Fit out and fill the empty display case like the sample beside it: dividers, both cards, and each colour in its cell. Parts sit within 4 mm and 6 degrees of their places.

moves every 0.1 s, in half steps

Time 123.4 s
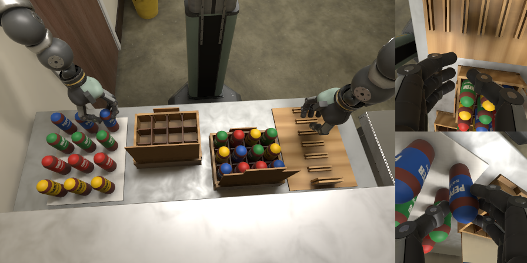C567 R430663336519596478576499565034t500477644i523520645m500529647r477518644e381549402 L590648326499599516506516401015t500517645i523485646m500485646r477485646e633540362

R512476495t500510497m500484496
R522468486t500510498i500498500m500486497r500500501
R533464480t500509498m500488498r500501501
R542458469t500508498i500499500
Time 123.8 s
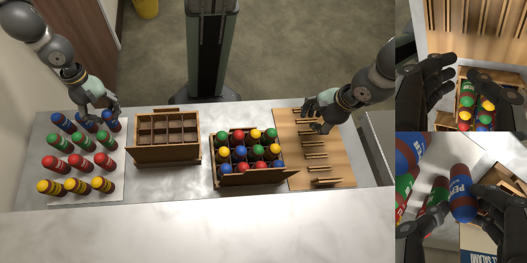C567 R435656332519596478576499565035t500477644i523521645m500529647r477518645e382548400 L590648326499599516506516401015t500517645i523485646m500485646r477485646e633540362

R552454463t500506498m500490498r500502500
R561454452502498499500t500504499i500500501m500491498
R568458447t500503499i500501500m500492498r500503500
R568470447500498500500t500503499i500501500r500502501
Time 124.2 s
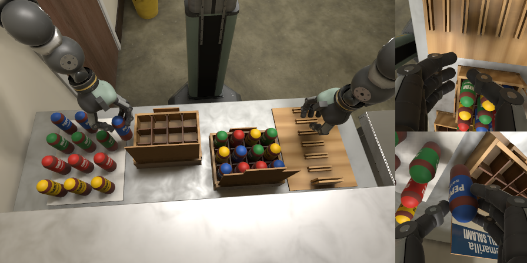C567 R448647321520596479575499566036t500476645i523521646m500529647r477521645e386547388 L590648326499599516506516401015t500517645i523485646m500485646r477485646e633540362

R564482449t500503499r500502501e539494423
R555494457m500490497
R545500466t500505499i500499500m500489498r500499500
R531508481t500506499
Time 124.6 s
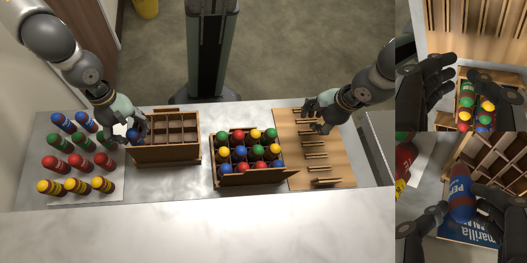C567 R459647312520596479575499566035t500475645i523521646m500528647r477522646e394547375 L590648326499599516506516401015t500517645i523485646m500485646r477485646e634540363

R519508489t500507498m500490498
R507504496t500508498i500499500m500490498r500498500
R503500500t500507498m500491498r500499500
Rt500506499m500492498
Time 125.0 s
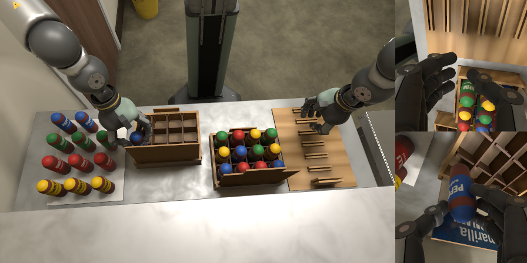C567 R461648311520596479575499566035t500475645i523521646m500528647r477520646e396548372 L590648326499599516506516401015t500517645i523485646m500485646r477485646e634540363

Rt500505499r500501500
R500498503t500504499i500501500m500493498
R499506498
R497516497502500499500t500503499r500501500
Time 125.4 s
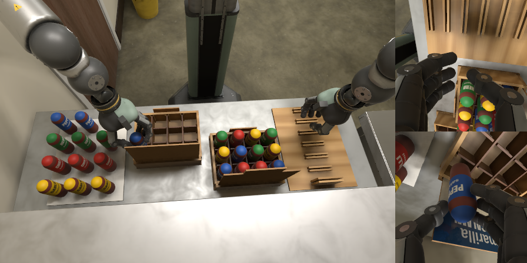C567 R461649311520596479575499566036t500475645i523521646m500528647r477521646e396548372 L590648326499599516506516401015t500517645i523485646m500485646r477485646e634540363

R499528498
R498536501t500504499m500491498
R501540504t500506499
R501538504t500507498i500499500m500491498r500499500
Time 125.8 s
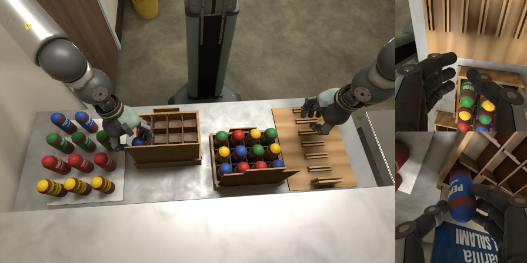C567 R461658310521596480575497566035t500474645i523521646m500528647r477521646e397552370 L590648326499599516506516401015t500517645i523485646m500485646r477485646e634540363

R501530502
R500522503
R500512503t500506499m500492498
hold
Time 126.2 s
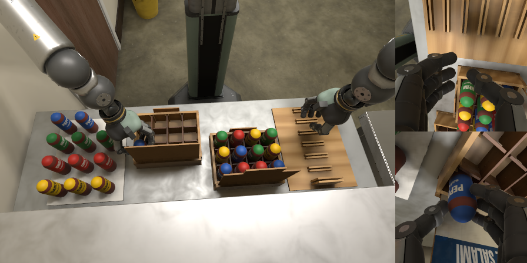C567 R460662310521596480575498566035t500475645i523521646m500528647r477521646e398554370 L590648326499599516506516401015t500517645i523485646m500485646r477485646e634540363

R503498503t500505499i500501500r500501500
Rt500504499m500493498
Rm500493499
Rr500501500
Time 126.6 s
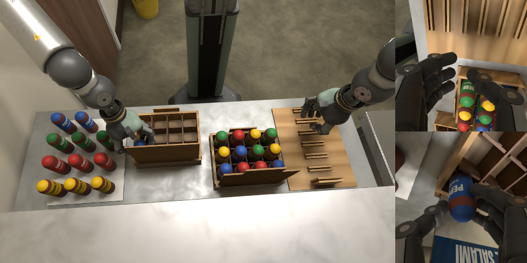C567 R460663310521596480575498566036t500475645i523521646m500528647r477521646e398554369 L590648326499599516506516401015t500517645i523485646m500485646r477485646e634540363

R501498502t500503499m500495499
Rt500501500m500498500
R500500503t500499500m500500499
Ri500501500m500501500
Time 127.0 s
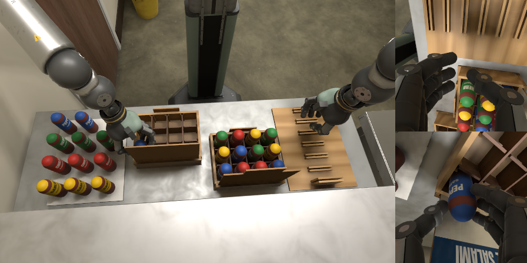C567 R461663310521596480575498566037t500474645i523521646m500529647r477522646e399555369 L590648326499599516506516401015t500517645i523485646m500485646r477485646e634540363

Rt500499500r500501500
Rt500499500i500502500m500501500r500502500
R501496502t500497500i500504500m500503500r500504500
R501482502t500493499i500508500m500506499r500508500
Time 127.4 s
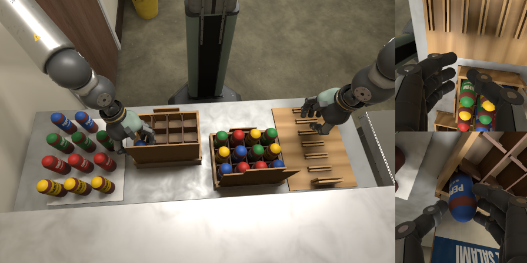C567 R460662310521596480575498566042t500472646i523524646m500531647r477525646e398555369 L590648326499599516506516401015t500517645i523485646m500485646r477485646e634540363

R500466503i500508500r500508500e497482500
R493454501i500506501m500503500e494474502
R482450497t500498500m500499500
R461448492
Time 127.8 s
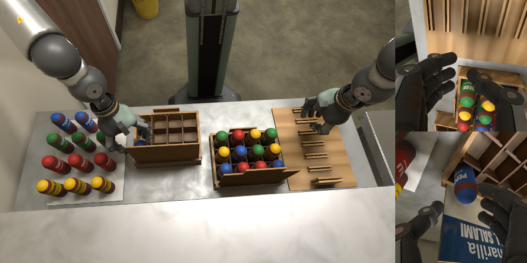C567 R457653310521596480575498566050t500467645i523531647m500534647r477531646e396550371 L590648326499599516506516401015t500517645i523485646m500485646r477485646e634540363

R443452489m500497500
R424462486
R413474483
R405488479
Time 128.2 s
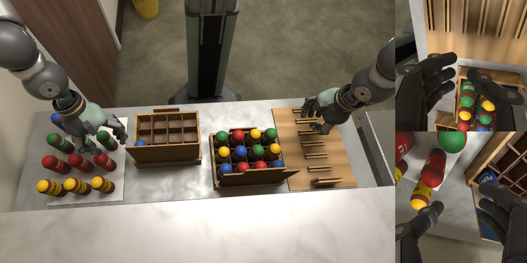C567 R440646305521596480575498566048t500466645i523532647m500532647r477532646e391546379 L590648326499599516506516401015t500517645i523485646m500485646r477485646e634540363

R404500481498500501500
R410510482
R419512483498502501500e500496497
R433512484e505498493
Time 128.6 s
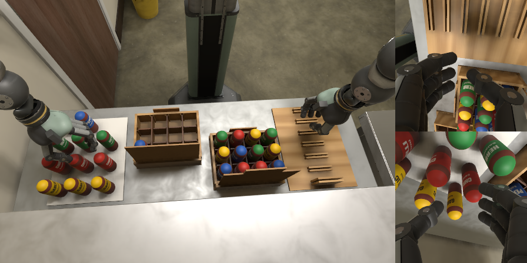C567 R421648301521596479575498566048t500466645i523532647m500532647r477532646e389546382 L590648326499599516506516401015t500517645i523485646m500485646r477485646e633540363

R448510486
R464512495
R478508496
R489504499
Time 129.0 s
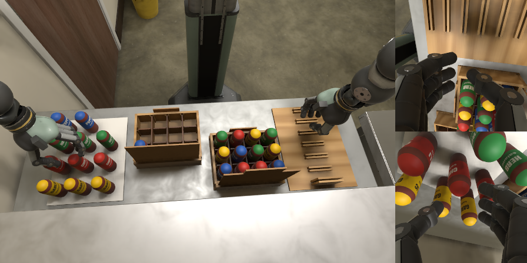C567 R414651299520596479575499566048t500466645i523532647m500532647r477532646e389547381 L590648326499599516506516401015t500517645i523485646m500485646r477485646e633540362

hold
hold
hold
hold
R503514503498502501500
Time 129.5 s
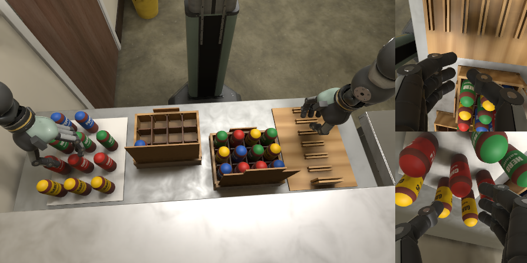C567 R413651299520596478575499566048t500466645i523532647m500532647r477532646e390547381 L590648326499599516506516401015t500517645i523485646m500485646r477485646e633540363

R502532506
R502540506
R503538503
R501530502
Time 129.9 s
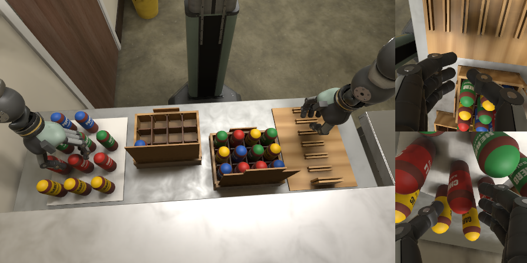C567 R413660299520596478576499565048t500466645i523532647m500532647r477532646e391550379 L590648326499599516506516401015t500517645i523485646m500485646r477485646e633540363

R501522502
R503510503
hold
hold
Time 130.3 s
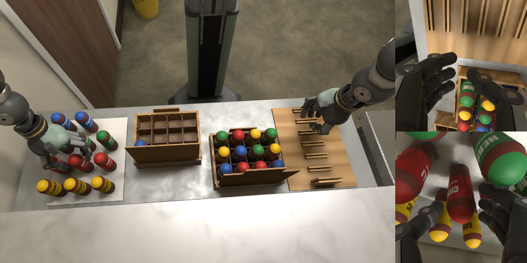C567 R413662299520596478576499565048t500466645i523532647m500532647r477532646e392552379 L590648326499599516506516401015t500517645i523485646m500485646r477485646e633540363

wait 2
R501498502t500502500i500498500m500498500r500499501
R501500502t500505500i500495500m500495500r500496501
Ri500495500m500495500r500495500
Rt500505500i500495500m500495500r500495500
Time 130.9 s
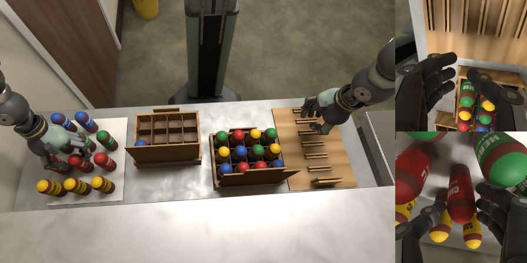C567 R413663299520596478576499565040t500470645i523527647m500528647r477528647e392552378 L590648326499599516506516401015t500517645i523485646m500485646r477485646e633540363

Rt500505500i500495500m500495500r500494500
Rt500501500i500499500m500499500r500499500
Rt500506498i500498499m500497499r500498499
Rt500512496i500495498m500494498r500496498
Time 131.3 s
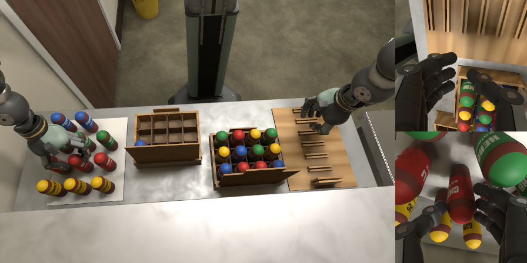C567 R413663299520596478576499565037t500473645i523524646m500527647r477525646e392552378 L590648326499599516506516401015t500517645i523485646m500485646r477485646e633540363

Rt500516495i500493498m500491498r500493498
Rt500513496
Rt500512497i500495499m500486497r500495499
R503494503t500511497i500495499m500483496
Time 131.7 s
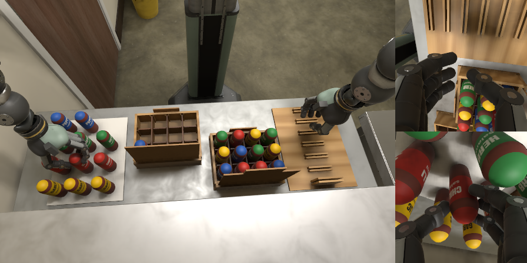C567 R413663299520596478576499565035t500477644i523518645m500529647r477519645e392552378 L590648326499599516506516401015t500517645i523485646m500485646r477485646e633540362

R503478503t500510498i500497500
R503456503t500509498i500499500m500488497r500499500
R507436505t500508498i500500501m500489498
R512420508t500507498i500501500m500490498r500501501
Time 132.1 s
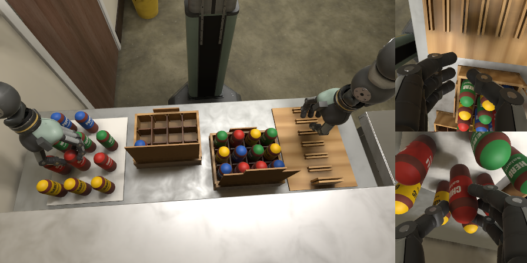C567 R414653299520596478576500565035t500476644i523518645m500529647r477519645e390549381 L590648326499599516506516401015t500517645i523485646m500485646r477485646e634540363

R525408513t500505499i500502500m500491498r500502501
R537402521t500504499i500502500m500491498
R552408529t500503499m500492498
R568416536t500502499r500501500
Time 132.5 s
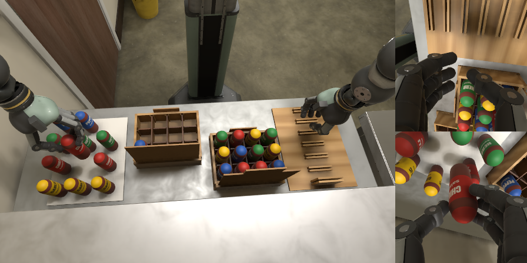C567 R423633304519596478576500565036t500475645i523520645m500529647r477520646e386543388 L590648326499599516506516401015t500517645i523485646m500485646r477485646e633540363

R581432541m500491498
R589448542m500490498
R599466538503498500500t500506499m500490498r500499500e510480478
R605484533503496500500t500508498i500499500
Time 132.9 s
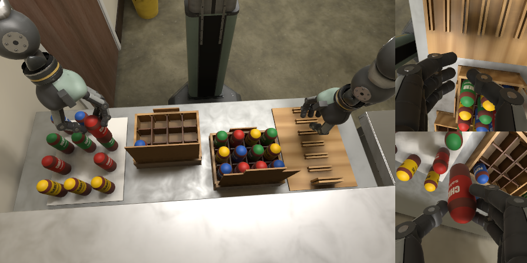C567 R442624313519596478575500566036t500474645i523520645m500527647r477521646e386540388 L590648326499599516506516401015t500517645i523485646m500485646r477485646e633540362

R607506526t500509498m500490498
R606524522t500508498r500499500
R598536515t500507498m500491498
R587542509t500505499
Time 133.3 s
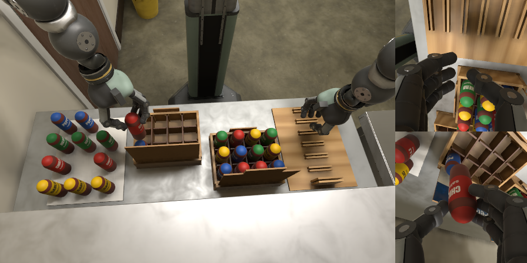C567 R464630316519596479575499566035t500475645i523519645m500528647r477520646e392541376 L590648326499599516506516401015t500517645i523485646m500485646r477485646e633540363

R565548502t500504499i500501500m500492498r500501500e538516446
R544550493e536516456
R526554488t500503499
R512554484r500501500
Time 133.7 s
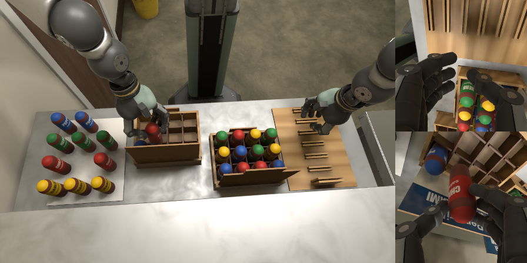C567 R473642314519596480575499566036t500474645i523520645m500528647r477521646e400545367 L590648326499599516506516401015t500517645i523485646m500485646r477485646e633540363

R505544488i500501501m500491498
R502530493t500505499i500500501m500491498
R502514499t500506499i500499500m500490498r500499500
Rt500507499
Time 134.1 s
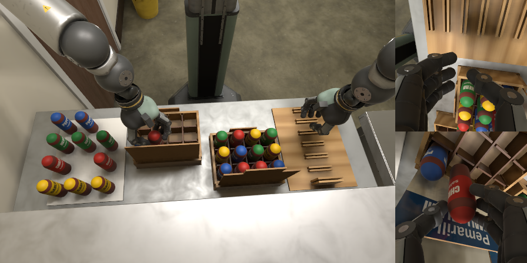C567 R474648312520596480575499566036t500474645i523520646m500527647r477521646e402548364 L590648326499599516506516401015t500517645i523485646m500485646r477485646e633540363

hold
Rt500506499m500492498
R501498502t500503499i500501500m500493498r500501500
R499506498i500502500m500494498r500502500
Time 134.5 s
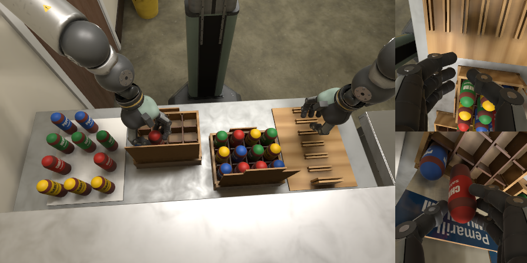C567 R474648312520596479575499566036t500474645i523520646m500528647r477520646e402548364 L590648326499599516506516401015t500517645i523485646m500485646r477485646e634540363

R499518498t500502499
R498528501
R498536501t500505498i500499500m500492498r500499500
R501538502t500509498i500498500m500491498r500498500
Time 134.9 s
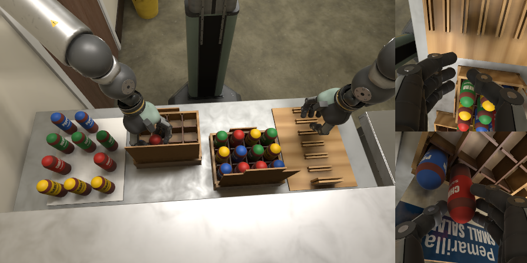C567 R473655312520596479575499566036t500473645i523521646m500527647r477521646e403551364 L590648326499599516506516401015t500517645i523485646m500485646r477485646e634540363

R500538503t500510498i500497500m500490498r500497500
R500530503
R500524503t500508498m500491498e509508492
R501512502t500505499i500501500m500491498r500501500
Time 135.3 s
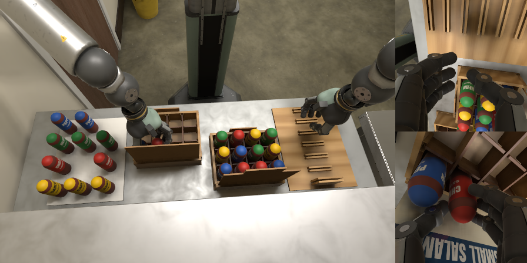C567 R473662312520596480575499567035t500475645i523518646m500528647r477519646e405555363 L590648326499599516506516401015t500517645i523485646m500485646r477485646e634540363

R501502502497500500500t500503499m500492498r500502500
R500498503t500502499i500502500m500493498
R498498504500500500500t500502499i500502500r500502500
Rm500494499
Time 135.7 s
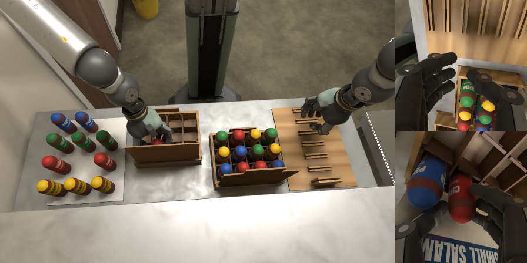C567 R473662312520596479575499567036t500473645i523520646m500527647r477521646e405555363 L590648326499599516506516401015t500517645i523485646m500485646r477485646e634540363

Rt500505499m500492498
R501498502t500508498i500499500m500491498r500498500
Rt500509498i500498500
Rt500507498m500492498
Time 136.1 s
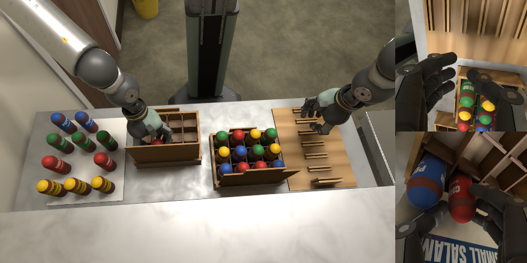C567 R473662311520596479575499567035t500474645i523520646m500527647r477520646e405555363 L590648326499599516506516401015t500517645i523485646m500485646r477485646e634540363

Rt500502499i500499500m500496499r500501500
R500500503t500499500i500502500m500499500r500502500
Rt500498500m500501500r500503500
Ri500503500
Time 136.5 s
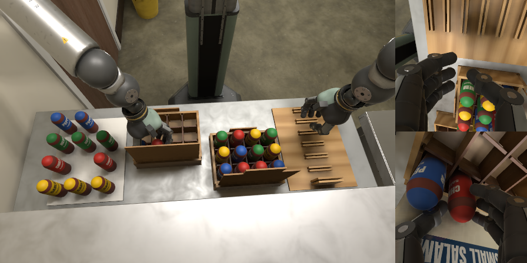C567 R473663311520596479575499567039t500472645i523522646m500529647r477522646e405555363 L590648326499599516506516401015t500517645i523485646m500485646r477485646e634540363

Rt500499500i500503500m500501500r500502500
R501496502t500497500i500503500m500502500r500503500
R501484502t500494500i500508500m500505500r500508500
R500470503i500508501
R494460508i500507501m500502500r500506501
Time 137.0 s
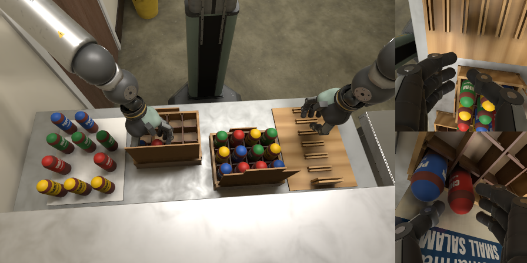C567 R473658312520596479575499567048t500468645i523529646m500533647r477529646e404554363 L590648326499599516506516401015t500517645i523485646m500485646r477485646e634540363

R488458513
R473456515i500502500m500499499r500502500
R456454514r500501500
R446460508
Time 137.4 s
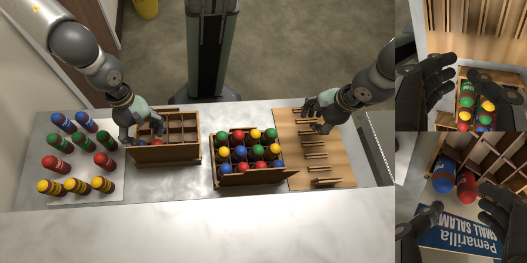C567 R466649314520596479575499567048t500466645i523532647m500532646r477531647e398549369 L590648326499599516506516401015t500517645i523485646m500485646r477485646e634540363

R441470499
R430482484
R417494472e484486522
R413502464
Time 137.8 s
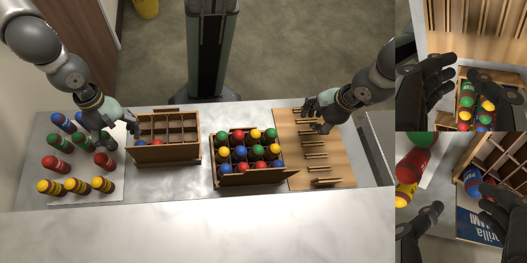C567 R450646309520596479575499567048t500466645i523532647m500532646r477532647e392546377 L590648326499599516506516401015t500517645i523485646m500485646r477485646e633540363

R416506462500502500500
R426510466
R439510473498502501500
R456512480
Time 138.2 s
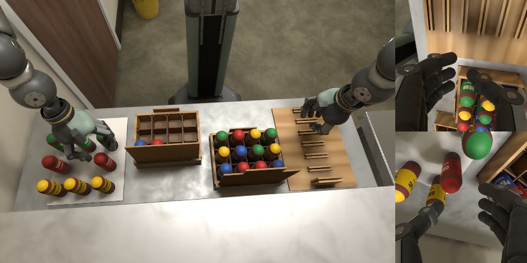C567 R434649302520596479575499566048t500466645i523532647m500532646r477532647e391546378 L590648326499599516506516401015t500517645i523485646m500485646r477485646e633540363

R474512488
R490508495
R498502501
hold
hold
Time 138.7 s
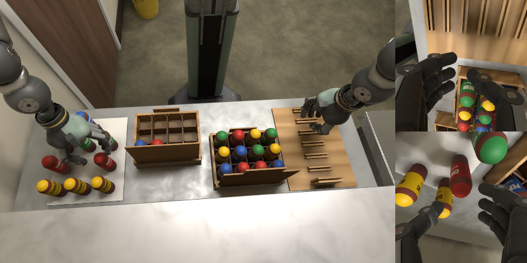C567 R432651300519596478575500566048t500466645i523532647m500532646r477532647e391547378 L590648326499599516506516401015t500517645i523485646m500485646r477485646e634540363

hold
hold
R501514502
R501532502502502499500
R501540502
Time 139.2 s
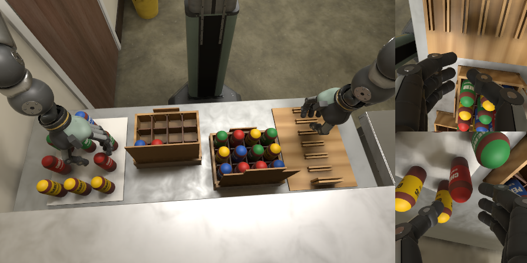C567 R432654300520596479576499565048t500466645i523532647m500532646r477532647e392549377 L590648326499599516506516401015t500517645i523485646m500485646r477485646e633540363

R501538502499500498500
R503532503
R503522503
R503510503
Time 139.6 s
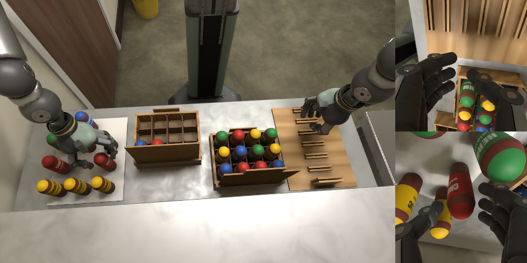C567 R432662300520595478576498565048t500466645i523532647m500532646r477532647e394552375 L590648326499599516506516401015t500517645i523485646m500485646r477485646e634540363

hold
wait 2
R501498502t500504500i500497500m500497500r500497500
R501500502t500505500i500495500m500495500r500495500
Rt500505500i500495500r500495500
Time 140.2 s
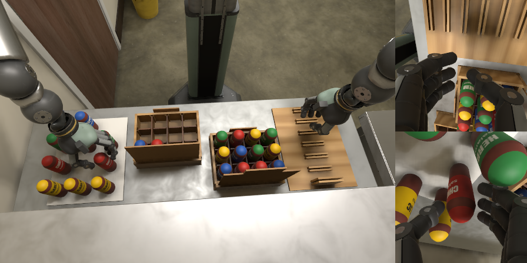C567 R432662300520595478576499565045t500468645i523531647m500531646r477530647e394552375 L590648326499599516506516401015t500517645i523485646m500485646r477485646e634540363

Rt500505500i500495500m500495500r500495500
Rt500505500i500495500m500496500r500495500
Rt500503499i500499500m500499500r500499500
Rt500508497i500497499m500496499r500497499
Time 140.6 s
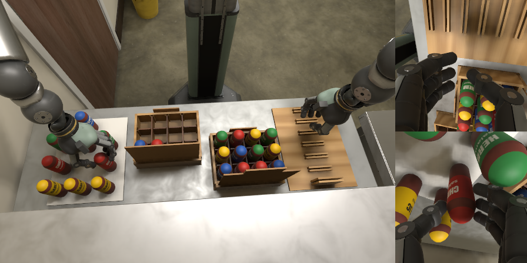C567 R432663300520595478576499565037t500472645i523524647m500527647r477524647e394552375 L590648326499599516506516401015t500517645i523485646m500485646r477485646e633540363

Rt500514495i500495498m500493498r500495498
Rt500515495i500494498m500491497r500494498
Rt500514496i500494499m500488497r500494499
Rt500511497m500485497
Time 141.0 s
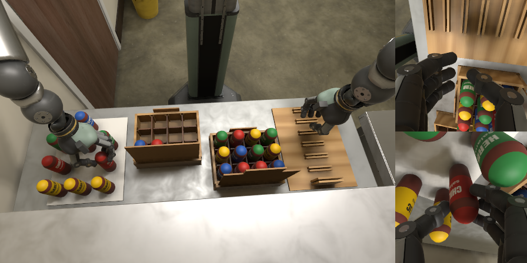C567 R432663300520596478576499565035t500478643i523520645m500530647r477519645e394552375 L590648326499599516506516401015t500517645i523485646m500485646r477485646e633540363

R501494502t500511497i500496499m500483496
R503476503t500510498m500484497
R504456505t500509498i500498500m500489498r500499500
R514438509t500508498i500500501m500490498r500501500
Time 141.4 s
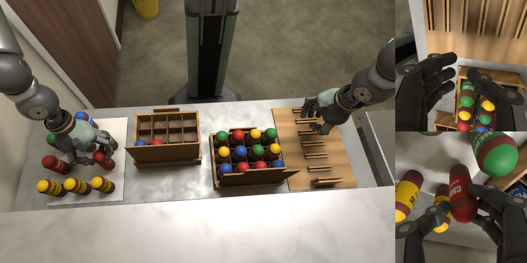C567 R432657301520595478576499565035t500477644i523518645m500529647r477518645e393551377 L590648326499599516506516401015t500517645i523485646m500485646r477485646e634540363

R524426516t500506498i500501500e491470508
R539418527t500504499i500501500m500491498r500502500e491468508
R554418535t500503499i500502500m500492498
R569424540r500502501
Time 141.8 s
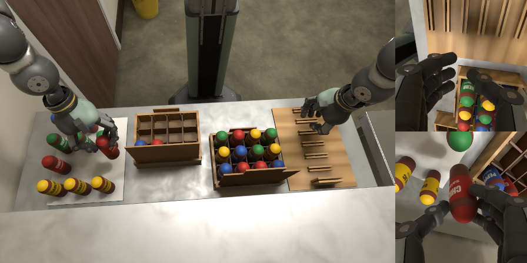C567 R442640307520595478576499565036t500476645i523520645m500529647r477520645e390544381 L590648326499599516506516401015t500517645i523485646m500485646r477485646e633540363

R579434545m500489498
R589446544501498502500r500500501
R598460542t500505499i500499500r500499500
R601480534e533488450 Le497502497
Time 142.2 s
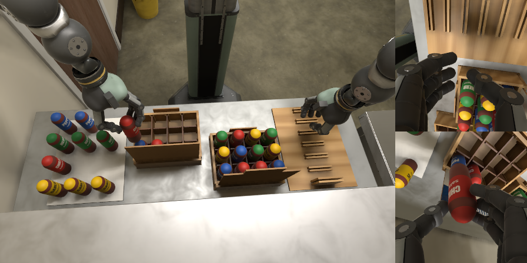C567 R461630316520596478575499566036t500475645i523520645m500528647r477521646e391542378 L590648326499599516506516401015t500517645i523485646m500485646r477485646e633540362

R603498527500498500500t500507498r500499499e541490440
R596514519t500507499
R586526510t500506499m500491498
R568536499t500505499i500501500m500492498
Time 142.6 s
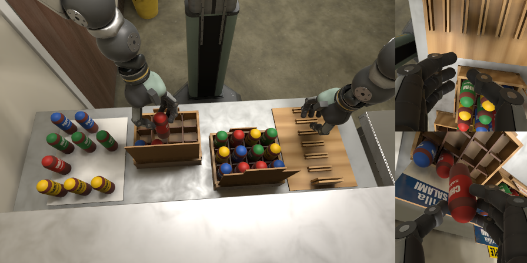C567 R481634319519596479575500566036t500475645i523520645m500528647r477520645e401542365 L590648326499599516506516401015t500517645i523485646m500485646r477485646e634541363

R547542491
R527548482500498500500t500504499i500501501m500493498r500501501
R514548477
R506540482t500503499
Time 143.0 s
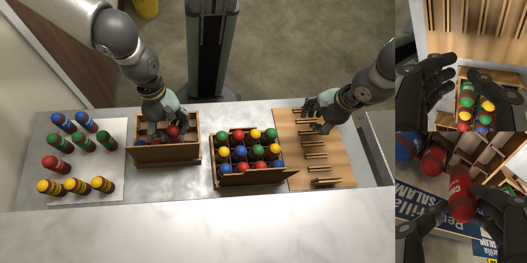C567 R487645314519596479574499567036t500475645i523521646m500528647r477521646e409547358 L590648326499599516506516401015t500517645i523485646m500485646r477485646e634541363

R504528489499500498500i500501500r500501500
R500514497
R501502502
Rt500504499m500492498
